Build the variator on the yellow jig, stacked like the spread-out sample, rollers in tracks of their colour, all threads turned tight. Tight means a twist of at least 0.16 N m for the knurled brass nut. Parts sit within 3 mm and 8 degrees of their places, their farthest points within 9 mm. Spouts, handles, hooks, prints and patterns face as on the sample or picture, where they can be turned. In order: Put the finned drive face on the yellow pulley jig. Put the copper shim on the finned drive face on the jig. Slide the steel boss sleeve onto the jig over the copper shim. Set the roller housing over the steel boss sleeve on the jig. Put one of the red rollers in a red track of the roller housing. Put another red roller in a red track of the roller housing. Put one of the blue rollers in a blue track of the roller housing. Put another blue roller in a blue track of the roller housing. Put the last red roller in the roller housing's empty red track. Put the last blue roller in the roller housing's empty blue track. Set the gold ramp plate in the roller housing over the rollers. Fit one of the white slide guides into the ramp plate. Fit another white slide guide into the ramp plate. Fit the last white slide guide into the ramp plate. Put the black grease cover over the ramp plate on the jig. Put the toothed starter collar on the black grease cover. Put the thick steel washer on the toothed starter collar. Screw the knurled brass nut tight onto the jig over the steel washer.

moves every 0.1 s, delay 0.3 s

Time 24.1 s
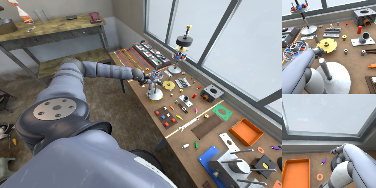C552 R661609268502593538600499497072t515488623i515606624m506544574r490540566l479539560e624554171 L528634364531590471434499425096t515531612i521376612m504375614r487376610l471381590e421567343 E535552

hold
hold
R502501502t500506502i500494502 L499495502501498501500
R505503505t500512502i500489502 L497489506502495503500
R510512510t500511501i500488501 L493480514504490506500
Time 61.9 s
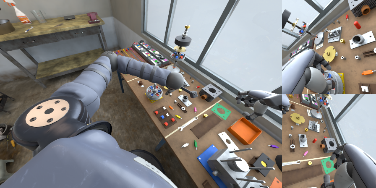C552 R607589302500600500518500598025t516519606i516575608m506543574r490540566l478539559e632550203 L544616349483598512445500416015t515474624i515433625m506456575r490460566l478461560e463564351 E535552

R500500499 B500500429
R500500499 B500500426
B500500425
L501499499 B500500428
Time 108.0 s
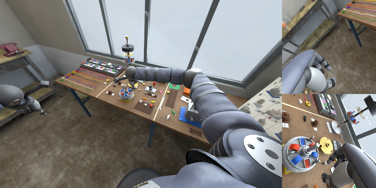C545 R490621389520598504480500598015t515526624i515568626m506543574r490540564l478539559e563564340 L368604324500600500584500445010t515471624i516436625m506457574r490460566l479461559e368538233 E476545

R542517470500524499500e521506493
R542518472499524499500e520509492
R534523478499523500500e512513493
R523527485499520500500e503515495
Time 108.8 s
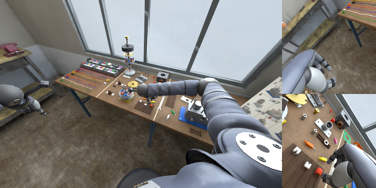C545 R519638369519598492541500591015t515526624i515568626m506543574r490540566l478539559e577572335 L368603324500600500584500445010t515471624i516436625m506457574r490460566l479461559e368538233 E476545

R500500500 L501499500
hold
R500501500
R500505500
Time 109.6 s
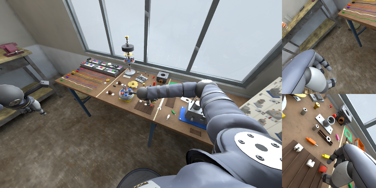C545 R519643369519598491542500591015t515526624i515568626m506543574r490540566l478539559e577574335 L369603324500600500584500445010t515471624i516436625m506457574r490460566l479461559e368538233 E476545

hold
R499500500
hold
Rt500503500i500495500
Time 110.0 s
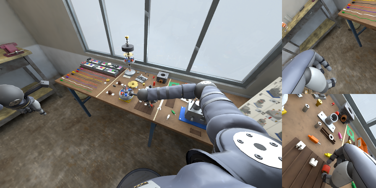C545 R520645369518598491542501591015t515526624i515568626m506543574r490540566l478539559e577575334 L369603324500600500584500445010t515471624i516436625m506457574r490460566l479461559e368538233 E476545

Rt500504500
Ri500494500
Rt500503501i500494500
Rt500503501i501494500
Rt500504500i501494500
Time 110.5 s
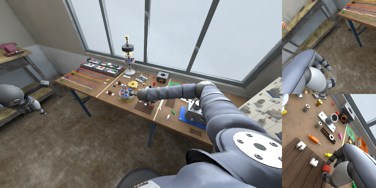C545 R519645369518598491542501591009t515529624i516563626m506543574r490540566l478539559e576575334 L369603324500600500584500445010t515471624i516436625m506457574r490460566l479461559e368538233 E476545

Rt500504499i500496499
Rt501508497i501491497m500500498r500500498l501500499
Rt501513496i502487495m500500497r500500497l501500497
Rt501514496
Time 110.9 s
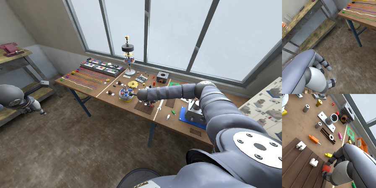C545 R519645369518598491542501591006t515531625i516559626m506544574r490540566l478539559e576575334 L369603324500600500584500445010t515471624i516436625m506457574r490460566l479461559e368538233 E476545

R500499500t501515496i502486495m500500497r500500497l501500497
R500494500i502487495m500500497r500500497
R499487501m500500497l501501498
R492480504m500500497r500501497l500500498
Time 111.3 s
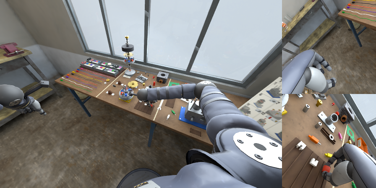C545 R519645369518598491542501591005t515531625i516558626m506544571r490540562l479539556e576575334 L369603324500600500584500445010t515471624i516436625m506457574r490460566l479461559e368538233 E476545

R483475509
R471474516m500500497r500501497l500500498
R463477520
R458478522m500500497r500501498e458490511
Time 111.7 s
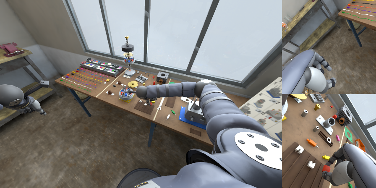C545 R516637371518598491542501591005t515531625i516558626m506544567r490541559l479539554e574573336 L369603324500600500584500445010t515471624i516436625m506457574r490460566l479461559e368538233 E476545

R458478521l500501499e456488509
R459478521e456489506
R459479521500501500500m500501499r500501499l500501499e453490503
R458481522e453490499
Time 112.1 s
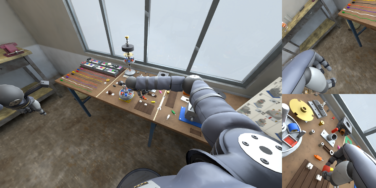C545 R501629379518598491542501591005t515532625i516558626m506544564r490542557l479540552e562570339 L369603324500600500584500445010t515471624i516436625m506457574r490460566l479461559e368538233 E476545

R460486521e452492496
R470504516e463500493
R482522510
R493526505
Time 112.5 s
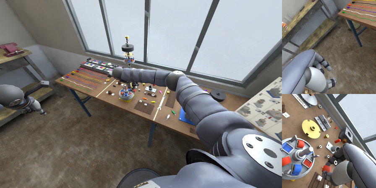C545 R481620389519598490543502590005t515532625i516558626m506545563r490543556l478541551e536565340 L369603324500600500584500445010t515471624i516436625m506457574r490460566l479461559e368538233 E476545

R499518502
R501508500
hold
hold
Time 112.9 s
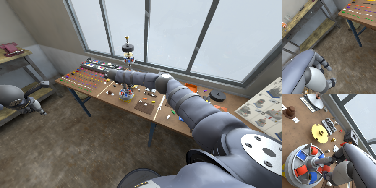C545 R476628392519598490543501590005t515532625i516558626m506545563r490543556l478541551e528568338 L369604324500600500584500445010t515471624i516436625m506457574r490460566l479461559e368538233 E476545

hold
R500503501500501500500
R500507501500502500500
R499508501
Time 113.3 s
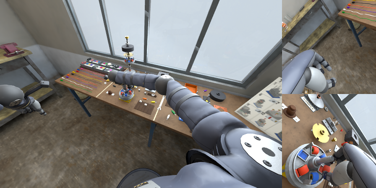C545 R476629392518598490543501590005t515532625i516558626m506545563r490543556l478541551e528569338 L369604324500600500584500445010t515471624i516436625m506457574r490460566l479461559e368538233 E476545

R500507501
R500504500
hold
hold
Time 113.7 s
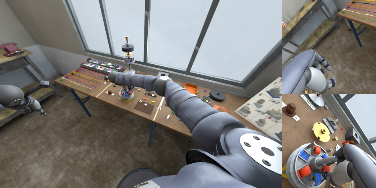C545 R476632393518598490544501590005t515532625i516558626m506545563r490543556l478541551e527571337 L369604324500600500584500445010t515471624i516436625m506457574r490460566l479461559e368538233 E476545

hold
Rt501507498i501493498
Rt500501500i500499500
R500500500t500498500i500501500
Rt500497500i500502500
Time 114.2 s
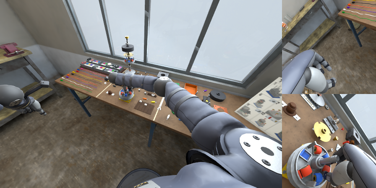C545 R476632393518598490544501590005t515532625i516558626m506545563r490543556l478541551e527571337 L369604324500600500584500445010t515471624i516436625m506457574r490460566l479461559e368538233 E476545

Rt500497500i499504500
Rt500497500
Rt500500499i499504500m500500502r500498502l500499502
Rt500501500m500501503r500498503l501498502
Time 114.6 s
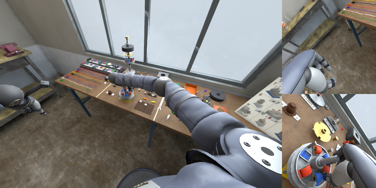C545 R476632393518598490544501590010t515528625i515561626m506545563r490543556l478541551e527571337 L369604324500600500584500445010t515471624i516436625m506457574r490460566l479461559e368538233 E476545

Rm500501503r500498503l501498502
Rm500500502l500500502
R500497500i500500499m500500502r500500502l500500501
R500492500m500499501l500500501
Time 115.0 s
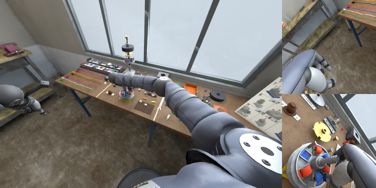C545 R476632393518598490544501590012t515528625i515565626m506546566r490540559l479539553e527571337 L369604324500600500584500445010t515471624i516436625m506457574r490460566l479461559e368538233 E476545

R501488500m500500502r500500502l501500502
R501486500m500500502r500500502
R500489500m500498504r500500502l500500502
Rm500498504r500500502l500500502
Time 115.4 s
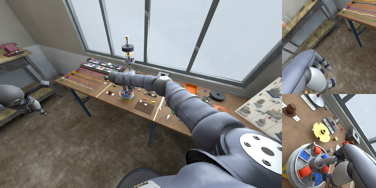C545 R476630392518598490544501590012t515528625i515565625m506545568r490540561l479539555e527570337 L369604324500600500584500445010t515471624i516436625m506457574r490460566l479461559e368538233 E476545

Rm500499504r500500502
Rr500500502l500500502
Rm500500502r500500502
R501498500500498500500t500498500i500503501l500500502
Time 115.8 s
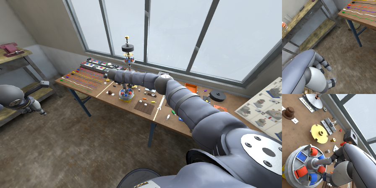C545 R476627393518598490544501590011t515528625i515565625m506543572r490540563l479539557e528569337 L369604324500600500584500445010t515471624i516436625m506457574r490460566l479461559e368538233 E476545

R501494499500495500500
R505489500500488500500i500502500
R513486501500479500500r500500501e539490509
R525487502500472500500e554488510
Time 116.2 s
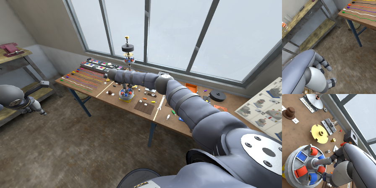C545 R476626392519598491541501591013t515527625i515567626m506543574r490540565l478539560e529568338 L369604324500600500584500445010t515471624i516436625m506457574r490460566l479461559e368538233 E476545

R535491502500469501500e568490505
R539494501500467501500
R539496501500466500500
R536497501500466500500
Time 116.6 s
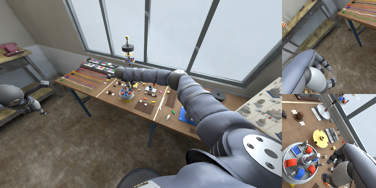C545 R486621394521598499504500600014t515526625i515568625m506543574r491540566l478539560e551564341 L369603324500600500584500445010t515471624i516436625m506457574r490460566l479461559e368538233 E476545

R535496502500467500500
R533496502500468500500
R531497502500470500500e541490483
R524499502500475501500e530491486
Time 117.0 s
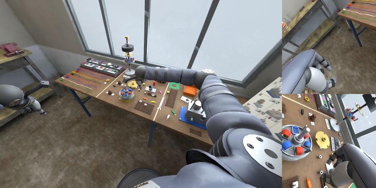C545 R501619395519598509455500589014t515526625i515568625m506543574r491540566l478539560e578562337 L369603324500600500584500445010t515471624i516436625m506457574r490460566l479461559e368538233 E476545

R514501501500483501500e517498491
R506502500500490500500
hold
hold
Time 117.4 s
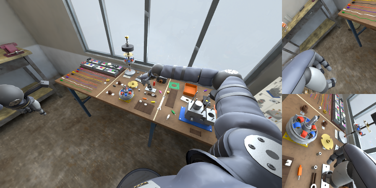C545 R511618395513598515426499568014t515526625i515568625m506543574r491540566l478539560e591559331 L369603324500600500584500445010t515471624i516436625m506457574r490460566l479461559e368538233 E476545

hold
hold
B507500502
B519500506
B532500511
